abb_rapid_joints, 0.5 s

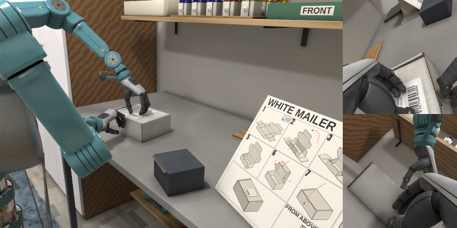R joints 30 15 -78 95 -53 -56 89, 458 52 843, 63 23 -74, 71 22 67, 15, tips 15 32 124, 21 62 126, 4 62 125. L joints 107 16 -139 80 -40 13 147, 548 59 894, 0 0 -100, -51 86 0, 31, tips 16 -23 124, 21 -69 125, 5 -68 125. Torso joints 336. Base. Camera -47 -868 1269, 61 72 -33, 77 -64 2
T_ROB_R: MoveAbsJ [30.0,15.2,-78.5,94.9,-53.3,-56.4,89.4], vmax, fine, tool0;
T_ROB_R: g_MoveTo 15.0;
T_ROB_R: Set_thumb [15.4,32.0,124.1];
T_ROB_R: Set_index [20.7,62.1,125.8];
T_ROB_R: Set_middle [4.4,61.8,125.4];
T_ROB_L: MoveAbsJ [106.5,15.6,-139.4,79.8,-39.9,12.7,147.1], vmax, fine, tool0;
T_ROB_L: g_MoveTo 30.7;
T_ROB_L: Set_thumb [15.7,-23.0,124.3];
T_ROB_L: Set_index [21.4,-68.9,124.9];
T_ROB_L: Set_middle [4.5,-68.4,124.7];
Set_torso [335.6];
Set_base [0.0,0.0,0.0];

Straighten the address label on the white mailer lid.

T_ROB_R: MoveAbsJ [30.4,13.7,-78.3,90.3,-56.7,-54.4,93.1], vmax, fine, tool0;
T_ROB_R: g_MoveTo 15.4;
T_ROB_R: Set_thumb [15.2,32.0,124.1];
T_ROB_L: MoveAbsJ [107.4,15.4,-141.0,84.1,-41.2,9.4,145.8], vmax, fine, tool0;
T_ROB_L: g_MoveTo 29.8;
T_ROB_L: Set_thumb [14.9,-24.4,124.2];
T_ROB_L: Set_index [21.2,-69.5,125.9];
T_ROB_L: Set_middle [3.7,-70.5,125.9];
